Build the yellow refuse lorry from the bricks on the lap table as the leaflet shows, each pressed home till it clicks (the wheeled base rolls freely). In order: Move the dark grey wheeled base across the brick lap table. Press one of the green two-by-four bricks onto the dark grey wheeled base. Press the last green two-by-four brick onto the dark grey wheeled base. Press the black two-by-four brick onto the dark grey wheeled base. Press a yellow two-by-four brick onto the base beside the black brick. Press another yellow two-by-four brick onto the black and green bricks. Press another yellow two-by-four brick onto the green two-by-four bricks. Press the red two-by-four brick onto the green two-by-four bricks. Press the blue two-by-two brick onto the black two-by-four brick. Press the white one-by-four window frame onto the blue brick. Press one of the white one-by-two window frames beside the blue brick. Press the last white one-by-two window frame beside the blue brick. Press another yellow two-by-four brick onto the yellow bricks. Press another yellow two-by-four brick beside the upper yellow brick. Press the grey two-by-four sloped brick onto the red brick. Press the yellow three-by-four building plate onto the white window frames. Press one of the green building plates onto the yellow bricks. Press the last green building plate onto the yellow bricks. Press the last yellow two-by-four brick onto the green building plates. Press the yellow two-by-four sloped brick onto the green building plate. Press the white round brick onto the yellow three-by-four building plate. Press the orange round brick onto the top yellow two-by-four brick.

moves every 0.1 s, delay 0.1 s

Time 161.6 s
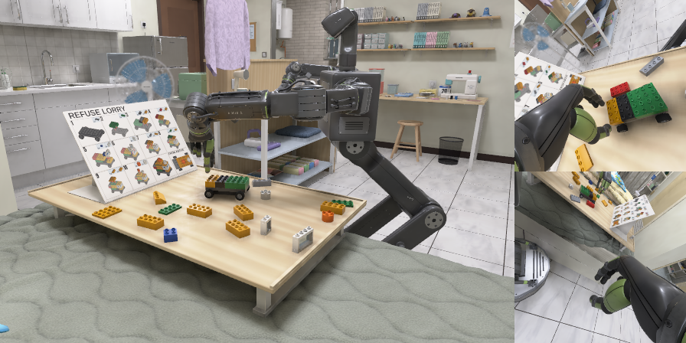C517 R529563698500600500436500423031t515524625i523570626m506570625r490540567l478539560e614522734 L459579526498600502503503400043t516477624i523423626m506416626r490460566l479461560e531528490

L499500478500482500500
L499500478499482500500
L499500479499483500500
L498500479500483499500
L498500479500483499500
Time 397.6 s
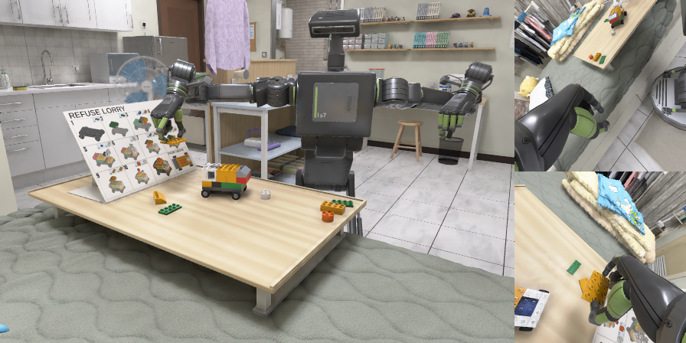C517 R437561525503600501459502409037t516512611i516581610m506545563r490543556l478542551e438533620 L654560550501600500584499554008t515469625i515437625m506456575r490460566l478461559e703544622

R546517509501490499500
R541520508500491498500
R533523507500493499500
R521521504501495499500
R511518501
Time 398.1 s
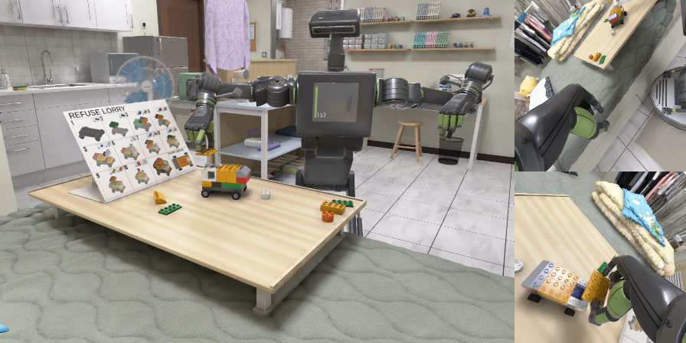C517 R460572530504600502475503403037t516512611i516581610m506545563r490543556l478542551e439531625 L654560550500600500584499554008t515469625i515437625m506456575r490460566l478461559e703544622

R504510499
hold
hold
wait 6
R499501500
hold
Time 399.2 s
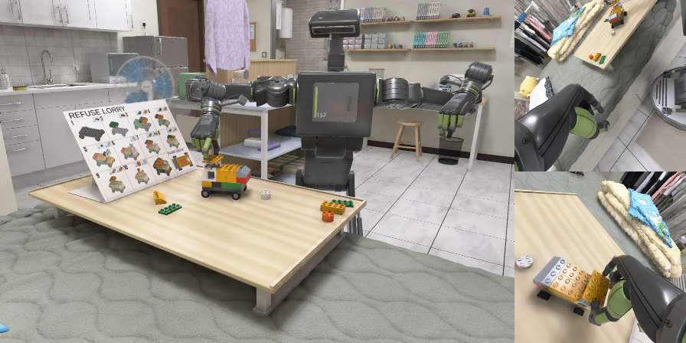C517 R463577531505600503477504403037t516512611i516581610m506545563r490543556l478542551e439531624 L654560550500600500584500554008t515469625i515437625m506456575r490460566l478461559e703544622

hold
hold
R498506500500498500500
R497511502500496500500
R498508501
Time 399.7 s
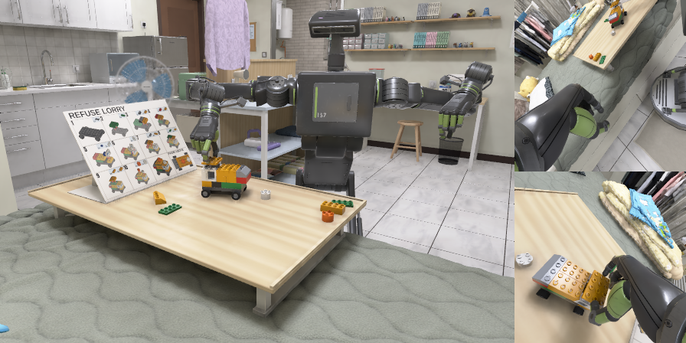C517 R462579531505600503479504402037t516512611i516581610m506545563r490543556l478542551e439531625 L654560550500600500584500554008t515469625i515437625m506456575r490460566l478461559e703544622

R499502500
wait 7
R500500499
R500501498
hold
R500501499
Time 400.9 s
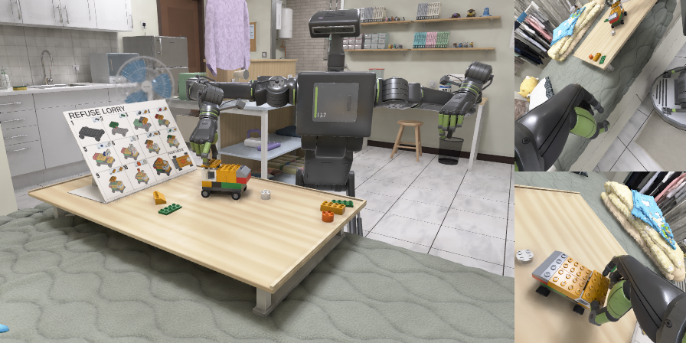C517 R462580531505600503481504402037t516512611i516581610m506545563r490543556l478542551e439530626 L654560551500600500584500554008t515469625i515437625m506456575r490460566l478461559e703544622

R500501499
R500502500
R500503500
R500505500
R500507500500500500500
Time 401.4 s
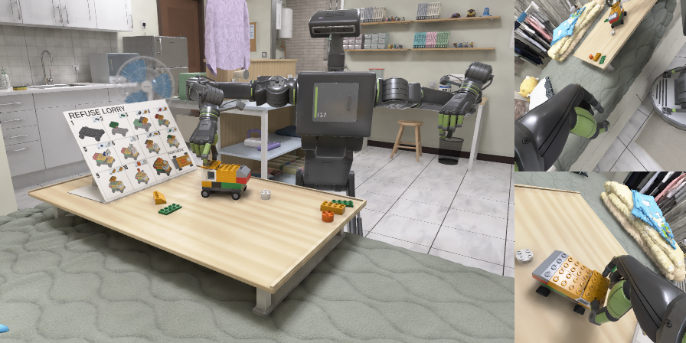C517 R462581532505600503481504402035t516512611i516578609m506545563r490543556l478542551e439530626 L654560551500600500584500554008t515469625i515437625m506456575r490460566l478461559e703544622

R500509500
R500509500
Rt500521495i502484496l501500500
hold
hold
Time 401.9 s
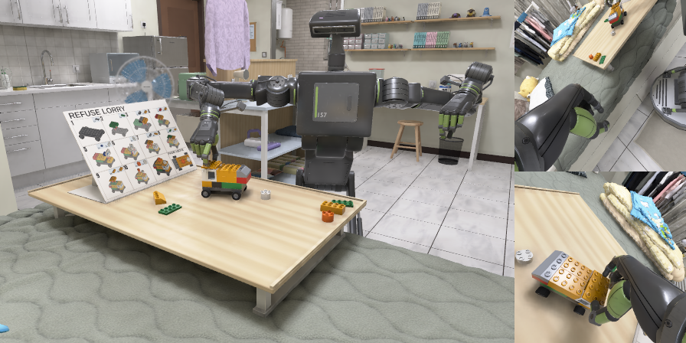C517 R462581531505600502480503402035t516512611i516578609m506545563r490543556l478542551e439530626 L654560551500600500584500554008t515469625i515437625m506456575r490460566l478461559e703544622

hold
R499504500501500500500t500511499i501492499
R499500500500500500500t500500501i500499500
R499499500t500498503i500502503
Rt499496506i499504507
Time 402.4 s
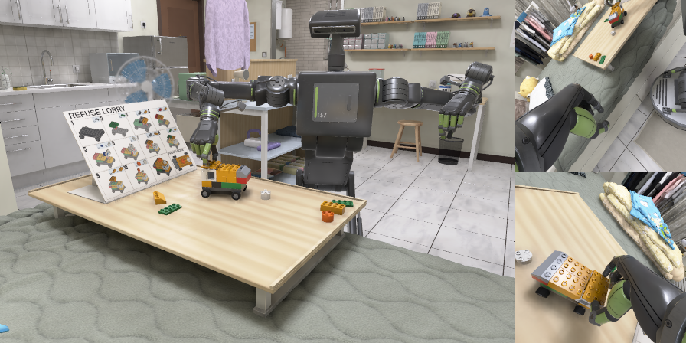C517 R462581531504600501480502402035t515512611i516578609m506545563r490543556l478542551e439530627 L654560550500600500584499554008t515469625i515437625m506456575r490460566l478461559e703544621

Rt499492511i499509514m500499503r500499502l500499501
R500501500500500500500t500495510i500509515m500499506r500496504l501497503
R500502499t502497506i502504509m500500506r500499505l501498505
R500499499t501500502i501501502m500500506r500499503
R500495499i500501499m500499505r500501504l500500502
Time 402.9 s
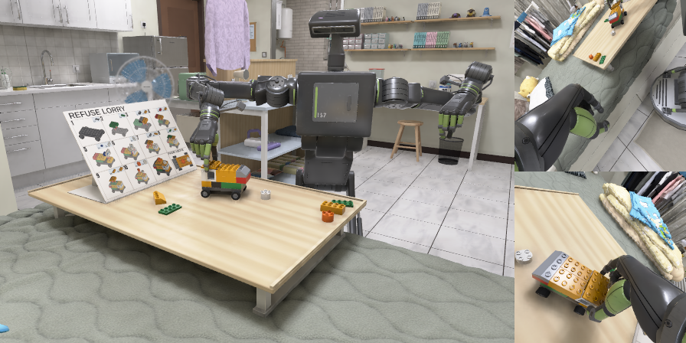C517 R462581532505600501480502402048t515504624i515589626m506545568r490540560l479539554e439529627 L654560551500600500584500554008t515469625i515437625m506456575r490460566l478461559e703544622

R500490499t499501498i499501498m500499504r500499505l500500504
R500490499500500501500t500503498i500498499
R501492499500500502500t500510499i500491501m500500499r500500501l500500501
R502495499499500503500t500502495i500496492m500500501r500500501l500500501
R501498499500500503500t500500493m500500501
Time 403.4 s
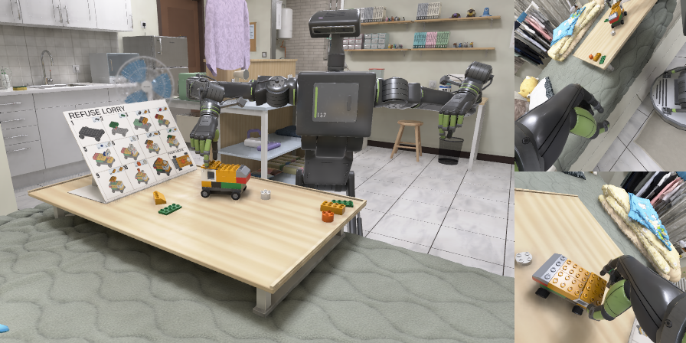C517 R462577532503600501480501402041t515509623i515586625m506544573r490540565l478539559e439529627 L654560551500600500584500554008t515469625i515437625m506456575r490460566l478461559e703544622

R500500499500500502500i500502492
Rt500505498i500497500m500500499
Rt498500499i500500499m500499500
Rt500502495i500498495m500500501
Rt500501499i500499500m500501500
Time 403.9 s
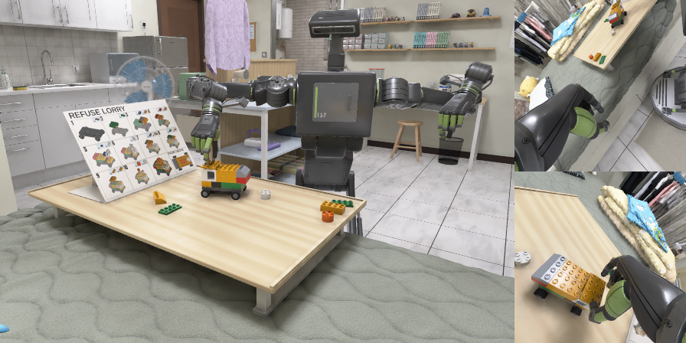C517 R462577531500600500480500402036t515512616i515582617m506543574r490540566l478539559e439529626 L654560550500600500584499554008t515469625i515437625m506456575r490460566l478461559e703544622

Rt501509498i500492500m500500498r500500498l501500498
Rt500502500i500498499m500500499r500500499l501500500
Rt501507498i501493496m500500498r500500498l501500499
Rt501511497i502489495m500500497r500500497l500500497
Rt500497496i500502494m500500501r500500501l500500501
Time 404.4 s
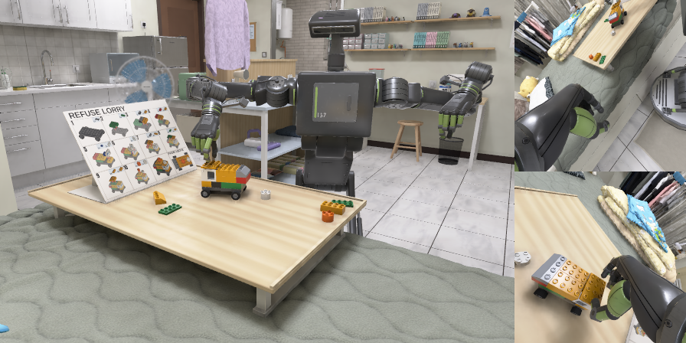C517 R462577531500600500480500402028t515517613i516576613m506544573r490540565l479539559e439529626 L654560551500600500584499554008t515469625i515437625m506456575r490460566l478461559e703544622

Rt500494500i499506500
Rt500493497i499508498m500500503l500500502
Rt500498497r500500501l500500501
hold
hold
